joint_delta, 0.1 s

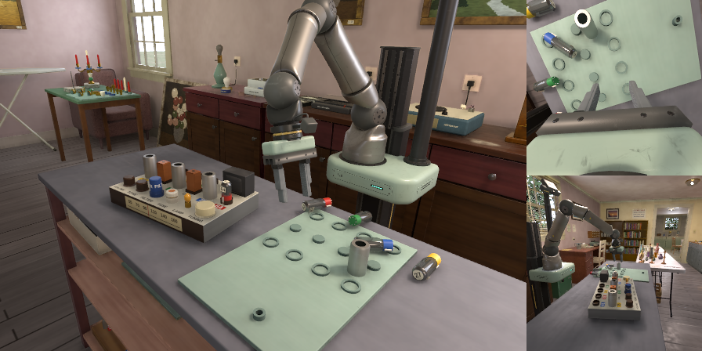R joints 23 35 42 98 -9 47 120, 578 129 141, 7 29 -95, 97 -23 0, 54. Torso joints 476. Base. Camera 1120 555 460, -67 -65 -37, -70 71 2

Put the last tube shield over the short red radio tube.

R436517503490485488544500 B500500500
